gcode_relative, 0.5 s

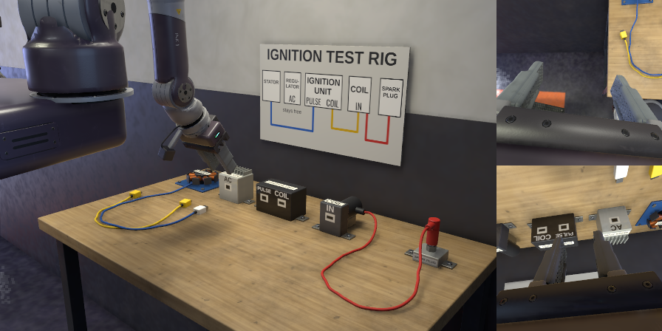R 482 -115 139, 59 -8 -81, 13 99 0, 39. L 298 348 300, 68 2 -73, -27 -92 -28, 94. Base. Camera -368 -706 437, 82 50 -28, 52 -85 -1

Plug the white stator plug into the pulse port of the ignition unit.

T1 G91 G1 X-3.4 Y78.0 Z-53.6 A0.0 B0.1 C1.6 S38.9
T2 G91 G1 X-0.1 Y1.0 Z-0.3 A-0.1 B-0.1 C0.0 S94.0
